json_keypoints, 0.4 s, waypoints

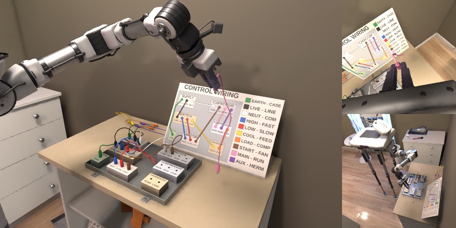R 598 -508 379, 58 -27 -77, -42 -91 0, 11. Base. Camera -19 -752 560, 78 49 -39, 53 -85 1
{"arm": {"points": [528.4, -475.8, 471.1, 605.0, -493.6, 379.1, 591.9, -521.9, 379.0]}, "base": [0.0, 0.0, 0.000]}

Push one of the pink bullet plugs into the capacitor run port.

{"arm": {"points": [545.1, -462.1, 370.1, 617.4, -482.9, 276.2, 609.4, -501.2, 276.2]}, "base": [-0.4, 0.3, 0.000]}
